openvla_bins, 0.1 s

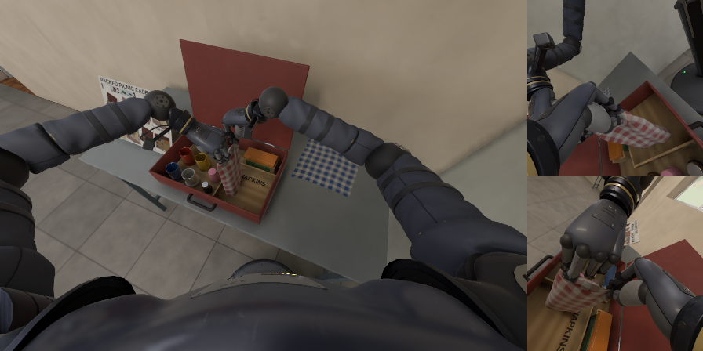R -102 -127 608, -14 45 88, -88 -46 10, 0, tips 15 40 125, 25 50 126, 6 49 126, -10 43 56, -22 42 51. L -139 -50 580, 20 46 87, -90 -27 35, 0, tips 14 -36 125, 25 -48 125, 6 -49 125, -10 -43 56, -22 -42 51. Base. Head -3 58. Camera 727, 0 -53 -85

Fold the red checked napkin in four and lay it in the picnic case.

132 132 131 127 129 127 0 128 128 128 128 128 128 128 128 128 128 128 128 128 128 128 132 132 130 128 127 129 0 128 128 128 128 128 128 128 128 128 128 128 128 128 128 128 128 128 128 128 128
